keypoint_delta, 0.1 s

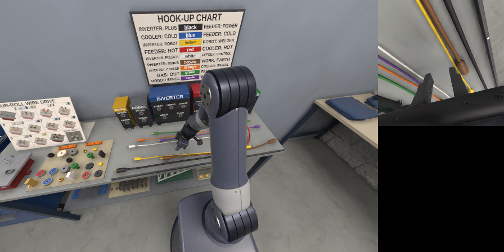R -67 642 418, -42 91 4, -11 0 -99, 33. Base. Head -8 48. Camera 718, 0 74 67, 100 0 0

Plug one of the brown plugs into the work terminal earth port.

R467505476491501482508500482
